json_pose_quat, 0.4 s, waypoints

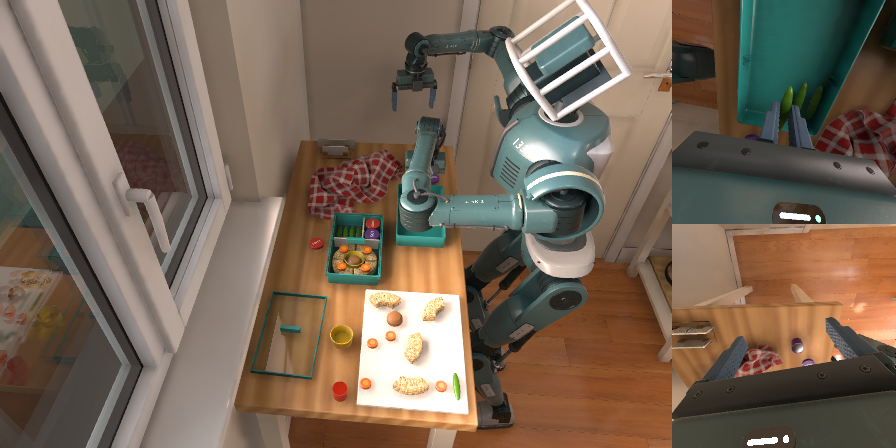R 358 -402 153, 0 -1 -100, -98 -19 1, 110. L 328 -89 66, 1 1 -100, 100 0 1, 14. Base. Camera 438 1136 1099, 9 -71 -70, -100 -10 -3
{"right": {"position": [0.358, -0.402, 0.153], "rotation": [0.005, 0.772, -0.636, 0.002], "gripper": 0.110}, "left": {"position": [0.328, -0.089, 0.066], "rotation": [0.002, 0.708, 0.706, 0.007], "gripper": 0.014}, "base": [0.000, 0.000, 0.000]}

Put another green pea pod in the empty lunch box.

{"left": {"position": [0.328, -0.089, 0.031], "rotation": [0.001, 0.708, 0.706, 0.001], "gripper": 0.012}}
